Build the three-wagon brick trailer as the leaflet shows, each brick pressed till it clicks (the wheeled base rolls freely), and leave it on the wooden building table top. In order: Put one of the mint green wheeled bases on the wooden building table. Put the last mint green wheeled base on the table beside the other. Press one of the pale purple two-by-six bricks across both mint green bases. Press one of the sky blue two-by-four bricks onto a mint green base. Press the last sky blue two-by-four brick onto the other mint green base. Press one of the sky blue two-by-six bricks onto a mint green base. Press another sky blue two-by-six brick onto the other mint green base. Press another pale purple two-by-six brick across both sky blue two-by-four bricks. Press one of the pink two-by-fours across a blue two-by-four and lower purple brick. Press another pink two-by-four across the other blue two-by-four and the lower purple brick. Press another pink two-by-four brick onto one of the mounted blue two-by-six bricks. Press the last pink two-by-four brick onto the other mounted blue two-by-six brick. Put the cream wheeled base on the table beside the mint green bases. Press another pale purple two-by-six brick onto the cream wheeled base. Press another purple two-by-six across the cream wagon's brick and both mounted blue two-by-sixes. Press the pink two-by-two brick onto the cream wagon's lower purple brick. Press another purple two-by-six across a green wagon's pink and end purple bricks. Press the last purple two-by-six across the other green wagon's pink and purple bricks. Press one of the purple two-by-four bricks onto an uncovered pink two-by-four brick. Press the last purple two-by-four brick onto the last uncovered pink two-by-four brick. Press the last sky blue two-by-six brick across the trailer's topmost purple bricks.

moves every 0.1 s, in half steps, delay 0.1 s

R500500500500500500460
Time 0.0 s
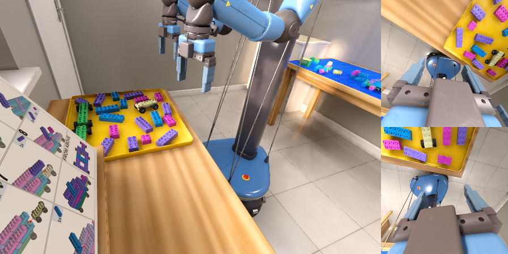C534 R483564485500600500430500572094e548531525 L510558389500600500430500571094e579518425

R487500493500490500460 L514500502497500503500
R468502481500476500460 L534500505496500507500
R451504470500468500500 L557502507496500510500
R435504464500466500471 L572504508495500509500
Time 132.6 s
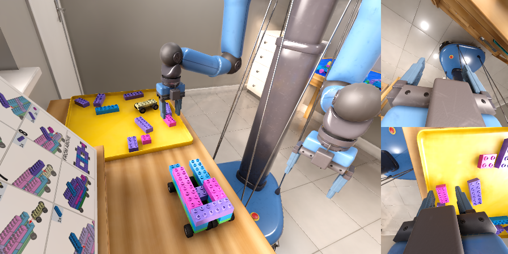C534 R491603419500600500414500449052e553560466 L588597335500600500429500570094e630559400

R492516537
R496512521
R499504507500500500500
hold
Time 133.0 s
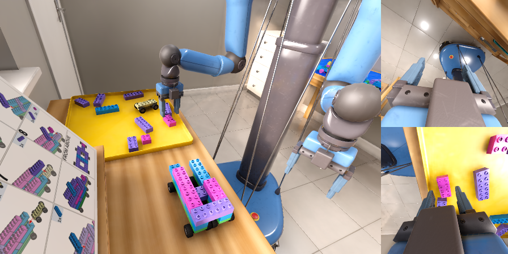C534 R490606424500600500414500449052e556560467 L588597335500600500429500570094e630559400

hold
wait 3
R499512499
R499526499500498500500
R500534500
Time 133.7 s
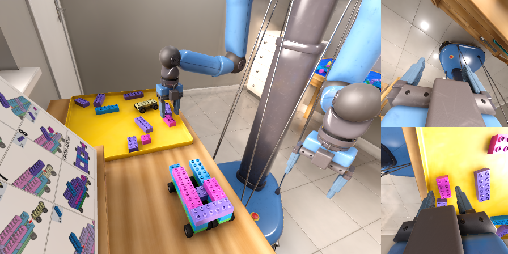C534 R490610424500600500415500448052e556560467 L588597335500600500429500570094e630559400

R501534501
R500528500
R500520500
hold
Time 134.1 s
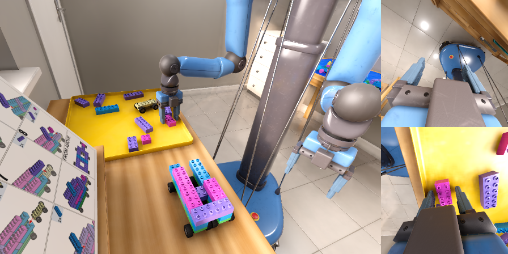C534 R490615424500600500415500448052e557560467 L588597335500600500429500570094e630559400

R500502500
R500500500500500500460
R500500500500500500460
R500500500500500500460
hold
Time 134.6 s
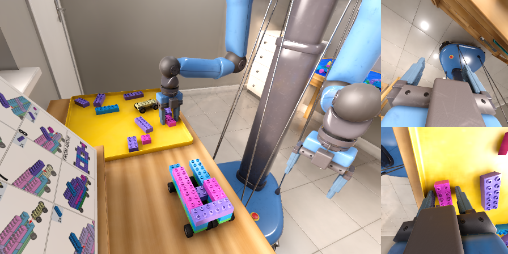C534 R490616424500600500415500448047e557560467 L588597335500600500429500570094e630559400

R500498500500500500460
R500498500500500500468
hold
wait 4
R500484500
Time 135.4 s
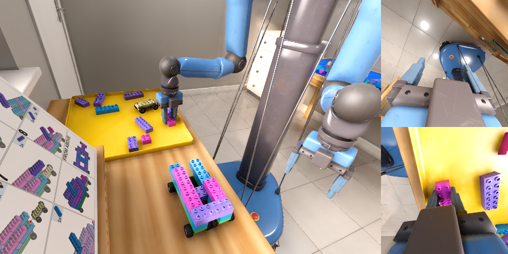C534 R490615424500600500415500448031e557560467 L588597335500600500429500570094e630559400

R500466500
R500460500
R503460494
R512464470
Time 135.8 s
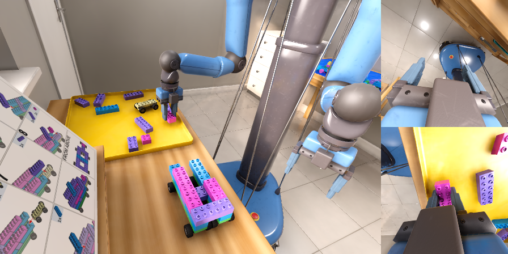C534 R490608424500600500415500448031e556560467 L588597335500600500429500570094e630559400

R522470443500502500500
R530476423
R534480413500504497500
R534482408
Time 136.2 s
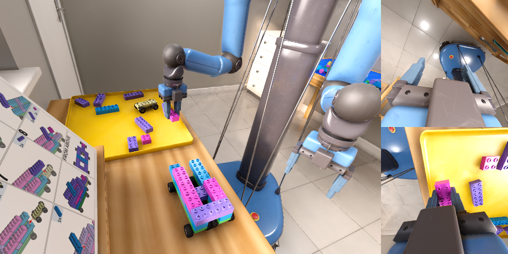C534 R495602411499600500414500449031e549561465 L588597335500600500429500570094e630559400

R534484408499504499500
R536484409499506499500
R537486408499506499500
R536488406499506499500
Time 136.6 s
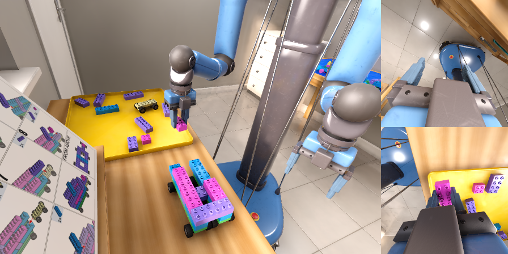C534 R503598390500600500412500452031e540561455 L588597335500600500429500570094e630559400

R536488406500506500500
R536488406500506500500
R536490406499506499500
R534492408499506499500
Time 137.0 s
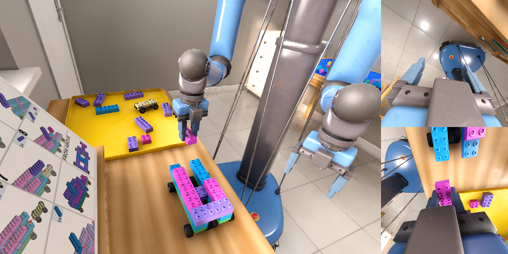C534 R512596367500600501410500457031e535560439 L588597335500600500429500570094e630559400

R533494412499506499500
R529498425497506500500
R525500437
R519504452500502500500
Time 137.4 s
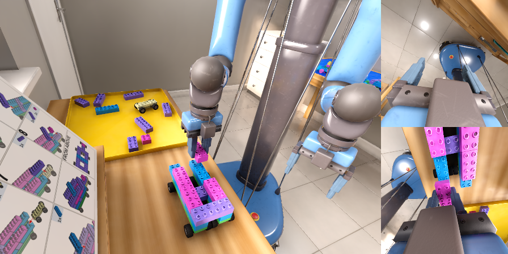C534 R518595351500600500408500461031e535556425 L588597335500600500429500570094e630559400

R514506466
R507504482
hold
R500500500
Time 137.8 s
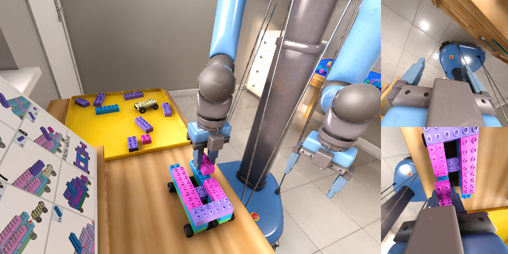C534 R520596345500600501408500461031e535554421 L588597335500600500429500570094e630559400

hold
hold
hold
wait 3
R501502499
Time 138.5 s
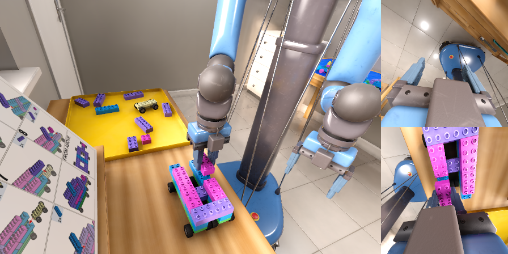C534 R520596345500600501408500461031e535554421 L588597335500600500429500570094e630559400

R501506496
R500514497
R501522499
R501522499
